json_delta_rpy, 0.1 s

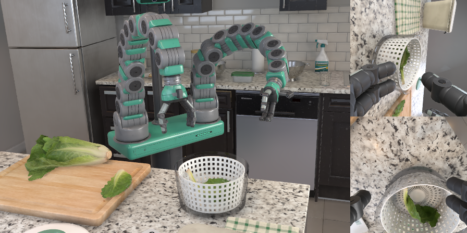R 637 -308 243, 11 0 -99, 1 100 0, 88, tips 0 -53 146, 12 52 147, -12 52 147. L 729 11 244, 48 -76 -44, 23 -37 90, 29, tips 0 24 146, 12 -23 147, -12 -23 147. Camera 1831 -1031 726, -82 49 -31, 53 85 -5

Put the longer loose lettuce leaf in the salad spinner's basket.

{"done": true}
